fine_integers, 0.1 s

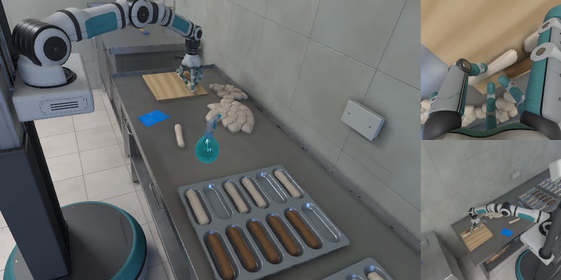R 684 389 810, 0 -1 -100, 100 0 0, 32, tips 0 -24 146, 111 -36 131, 14 20 146, -14 20 146, -113 -37 129. Base. Camera 128 -948 1467, 38 72 -58, 91 -41 8
68362,38924,81042,22199,22122,-99,3199,0,-2399,14649,11129,-3587,13068,1410,1950,14630,-1373,1959,14621,-11254,-3685,12934,0,0,0

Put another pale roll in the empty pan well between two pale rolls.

68340,38805,80446,22195,22122,-86,3209,0,-2408,14650,11409,-3704,12779,1409,1963,14626,-1374,1974,14618,-11248,-3679,12941,2,7,-1
